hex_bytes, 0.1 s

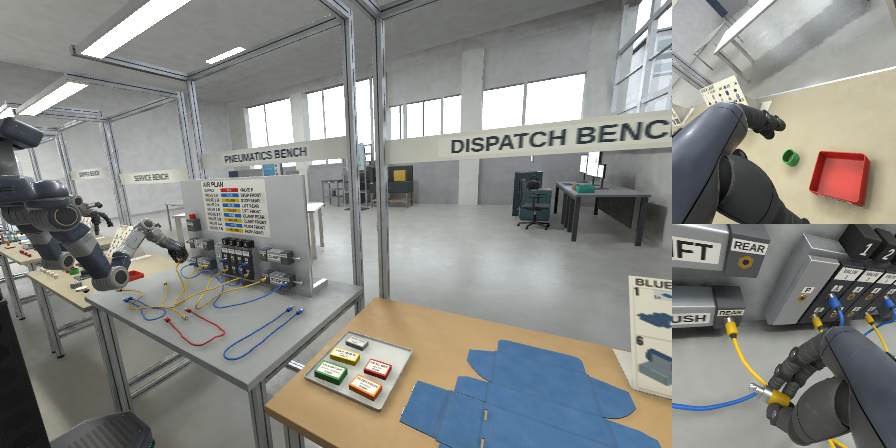R -843 423 1398, -7 98 18, 95 1 30, 9, tips 14 35 124, 23 59 126, 6 59 125, -10 43 56, -22 42 51. L -1349 263 1570, -2 98 21, 10 21 -97, 96, tips 15 12 123, 24 -106 124, 6 -106 125, -10 -40 66, -21 -39 60. Base. Camera 1416, -1 19 98, 100 6 0

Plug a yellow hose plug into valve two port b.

74F86D7647E78388A8FFF800800800800800800800800800800800800800800800800800800800800800000800800800800800800800800800800800800800800800800800800
